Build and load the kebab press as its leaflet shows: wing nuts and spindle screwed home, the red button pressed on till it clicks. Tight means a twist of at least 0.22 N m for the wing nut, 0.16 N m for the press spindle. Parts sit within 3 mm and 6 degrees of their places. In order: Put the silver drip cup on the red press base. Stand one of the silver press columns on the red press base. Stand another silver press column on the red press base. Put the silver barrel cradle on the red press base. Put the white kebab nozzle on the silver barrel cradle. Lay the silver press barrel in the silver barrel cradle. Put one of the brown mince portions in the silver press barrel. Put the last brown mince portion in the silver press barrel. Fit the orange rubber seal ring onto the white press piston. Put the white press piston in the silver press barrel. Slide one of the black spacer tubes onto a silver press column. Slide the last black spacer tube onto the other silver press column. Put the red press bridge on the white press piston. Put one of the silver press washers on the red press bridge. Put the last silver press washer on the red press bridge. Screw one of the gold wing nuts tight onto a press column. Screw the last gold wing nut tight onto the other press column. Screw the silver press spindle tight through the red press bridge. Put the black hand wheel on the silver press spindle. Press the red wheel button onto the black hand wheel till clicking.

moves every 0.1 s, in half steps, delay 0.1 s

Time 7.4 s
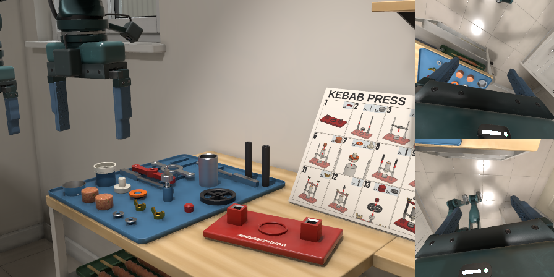C514 R456537418500600500586500449110e459481343 L389551486500600500414500551110e315506492

hold
R500496500 L500496500
R500484500e500484500 L500484500e500484500
R500468500e500466500 L500468500e500466500
R500454500e500456500 L500454500e500456500
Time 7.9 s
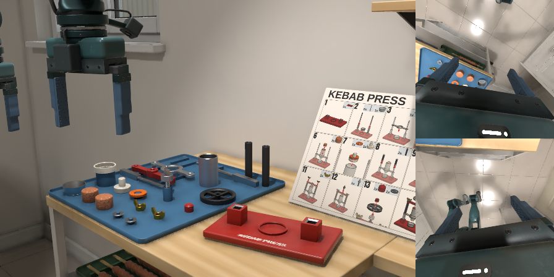C514 R456534418500600500586500449110e458480343 L389548486500600500414500551110e315505492

R500446500e497454500 L500446500e501452499
R500452500e497458500 L500454500e501458499
R500460500e500462500 L500460500e500462500
R500462500e500462500 L500462500e500462500
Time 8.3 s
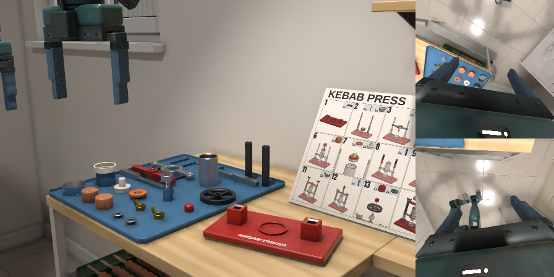C514 R456522418500600500586500449110e458468343 L389536486500600500414500551110e315493492

R500464500e500462500 L500464500e500462500
R500464500e500462500 L500464500e500462500
R500464500e501462501 L500464500e500462500
R500470500e503464500 L500470500e499466501
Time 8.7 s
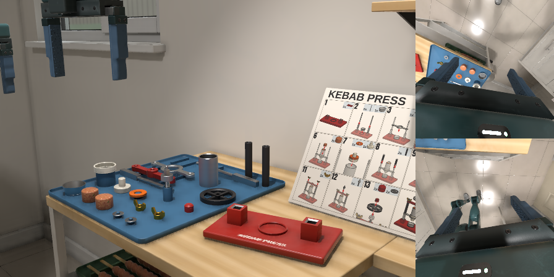C514 R456515418500600500586500449110e458462343 L389529486500600500414500551110e315487492

R500484500e503476500 L500484500e499478501
hold
hold
R500500500
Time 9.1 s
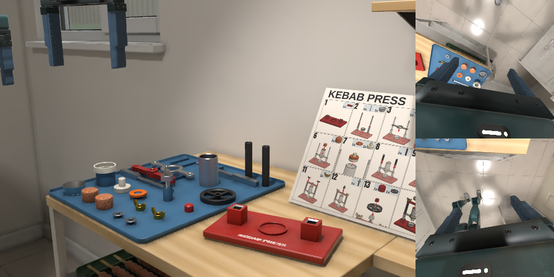C514 R456512418500600500586500449110e459457343 L389526486500600500414500551110e315482492

hold
hold
B502500497
B505500490
B510499480
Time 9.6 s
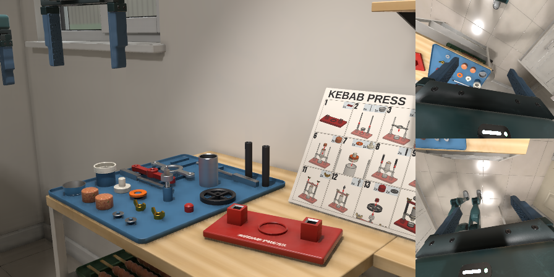C514 R456512417500600500586500449110e459457343 L389526486500600500414500551110e316482492

B515499470
B520498461
B525498452
B528497445
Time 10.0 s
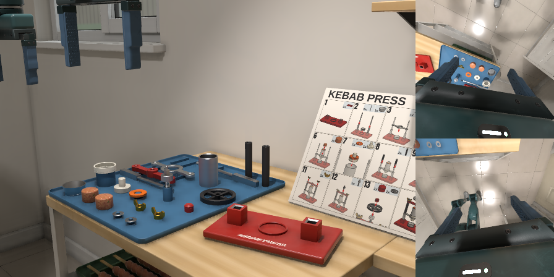C514 R464512411500600500580500440110e459457338 L404526486500600500420500559110e329482499

B531497438
B534497434
B537496429
B538495424
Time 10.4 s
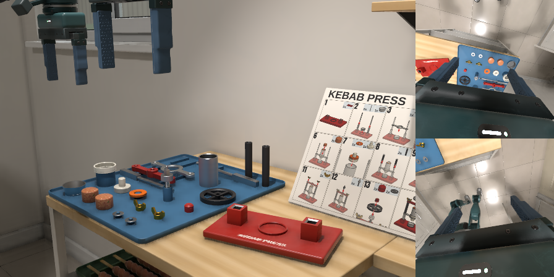C514 R477512398500600500567500426110e458457327 L433526483499600500433500574110e360482509

B540495421
B541495420
B540495420
B539495421
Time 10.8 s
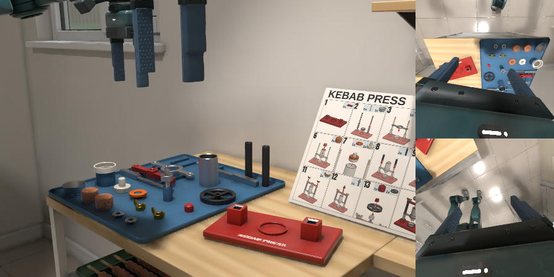C514 R490512375500600500545500411110e452457310 L471526468499600500455500589110e412482513

B538496424
B538496426
B535496431
B532497437
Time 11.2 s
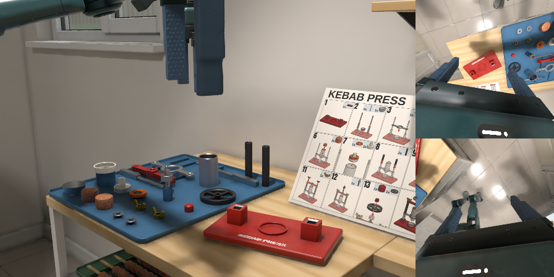C514 R496512353500600500524500403110e444457299 L498526449499600500476500597110e451482506

B529497444
B525498451
B521498458
B517499466
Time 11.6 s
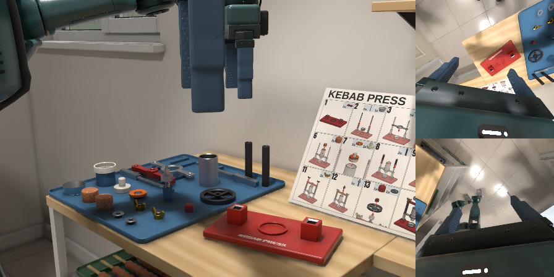C514 R497512338500600500508500400110e437457293 L514526432499600500492500600110e477482496

B512499476
B507500486
hold
hold
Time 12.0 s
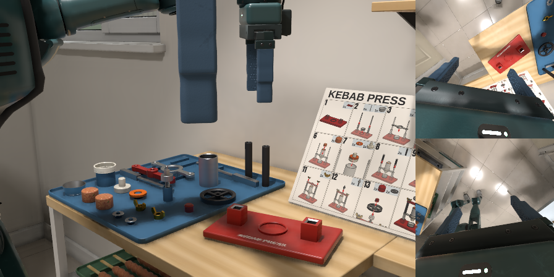C514 R497512333500600500503500400110e435457291 L519526427499600500497500600110e484482492

hold
hold
hold
L498504511500490500460
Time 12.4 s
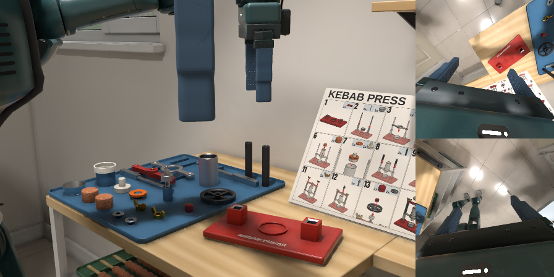C514 R497512334500600500503500400110e435457291 L518526427499600500496500600110e484482492

L494510527500478500460
L489520550500460500462
L484530570500442500500
L480534585500430500500
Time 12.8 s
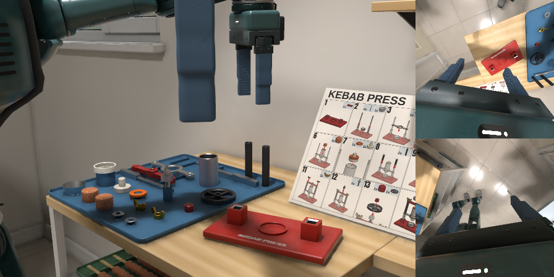C514 R497512333500600500503500400110e435457291 L516529435500600500474500597083e482483498

L479536593500424500500
L477538594500422500500
L477540594500422500500
L477538594500422500500e440512570
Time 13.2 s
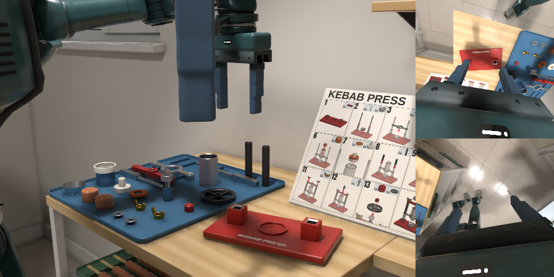C514 R497512334500600500503500400110e435457291 L511538455500600500426500567068e473487515

L476538595500422500500
L477536594500422500500
L479538595500422500500
L479538595500422500500
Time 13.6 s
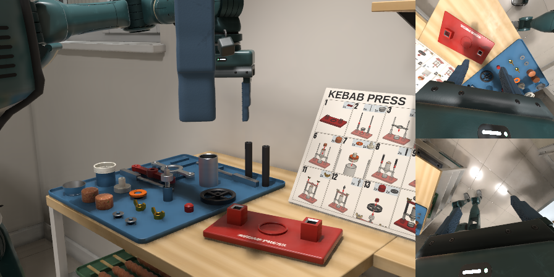C514 R497512334500600500503500400110e435458292 L506547478500600500400500506068e455492533

L476538593500422500500
L474538591500422500500
L471538589500424500500e429508532
L466538586500422500500
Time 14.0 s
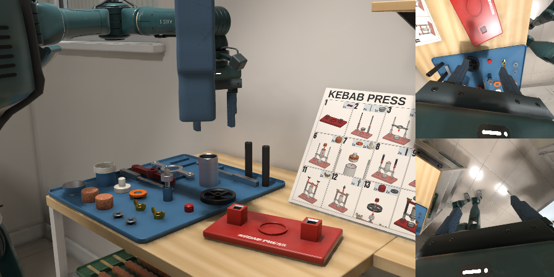C514 R497512334500600500503500400110e435458292 L501555496500600500411500455068e443495540

L459538582500422500500
L450540576500424500500
L444538571500422500500
L438538565500422500500
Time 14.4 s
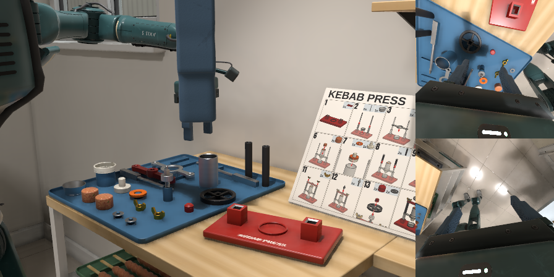C514 R497512334500600500503500400110e435457291 L491563513500600500451500413068e427497546

L431538561500422500500
L422538553500422500500
L414538548500422500500
L405538545500422500500e405496490
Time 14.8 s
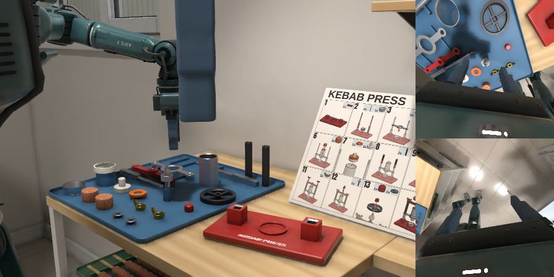C514 R497512334500600500503500400110e435457291 L472573527500600500516500401068e403497547

L399538540500422500500e402496482
L391538531500424500500e399494473
L385538526500424500500e397488463
L383538522500426500500e404488456
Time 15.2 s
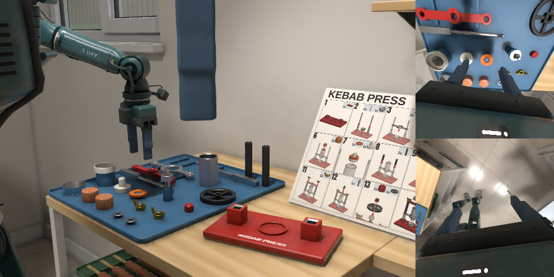C514 R497512334500600500503500400110e435457291 L452580534500600500563500422068e386496543

L380538519500426500500e404486448
L382534515500430500500e412488442
L387532515499434501500
L403530513499442501500e452474458
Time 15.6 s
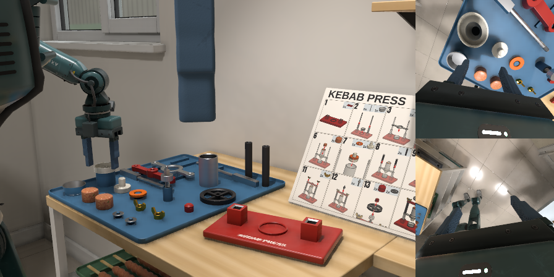C514 R497512334500600500503500400110e435457291 L426588537500600500594500467068e365493532

L424526511500454500500e477462475
L449522507500470500500e500464494
L470522505500482500500e516474509
L486518503e516486512
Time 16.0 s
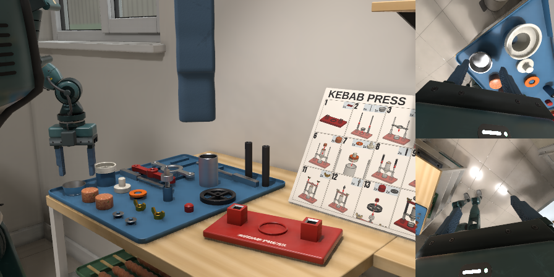C514 R497512333500600500503500400110e435457291 L411594540501600500600499498068e360486526

L494512500500498500500e514492511
L499508499
L500506500
L501504501
